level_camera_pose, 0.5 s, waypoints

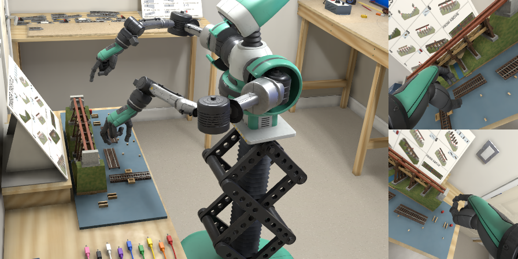R -289 773 1907, -1 100 -1, -96 -1 -28, 0, tips 32 78 95, 29 109 121, 6 40 64, -10 38 59, -22 38 55. L -213 882 1618, 1 100 1, 96 -1 29, 45, tips 15 -16 124, 24 -77 125, 6 -77 125, -10 -40 66, -21 -39 60. Base. Camera 981, 3 46 89, 100 -6 0
R428693727499600499404499472000t500500500i500500500m500500500r500500500l500500500 L447720654501600501596499529045t500500500i500500500m500500500r500500500l500500500 B500500500

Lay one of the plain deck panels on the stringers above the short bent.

R427695733500600499404500472000 L441735657500600500596500529045i500501500l501500500
